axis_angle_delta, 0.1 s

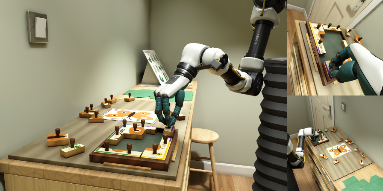R 518 -270 67, 5 2 -100, 97 -25 4, 2, tips 15 36 124, 24 53 126, 6 54 125, -10 43 56, -22 42 51. Base. Camera 1085 153 277, -72 -67 -19, -68 73 1

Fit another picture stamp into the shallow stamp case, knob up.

position: -0.3 0.1 -0.5; gripper: 0.0; thumb: 0.2 1.1 -0.3; index: -0.2 -0.7 -0.3; middle: 0.1 -0.5 -0.2; ring: 0.0 0.0 0.0; little: 0.1 -0.1 0.1
base: 0.0 0.0 0.0
